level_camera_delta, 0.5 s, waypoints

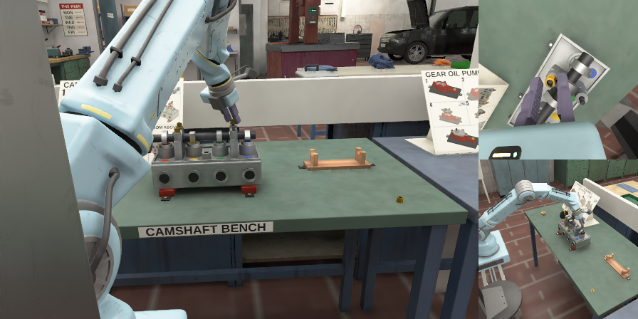R -16 214 915, 31 89 33, 74 0 -68, 23. Base. Camera 395, -1 34 94, 100 2 0

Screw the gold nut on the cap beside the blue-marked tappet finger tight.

R502501502460499537500 B500500500
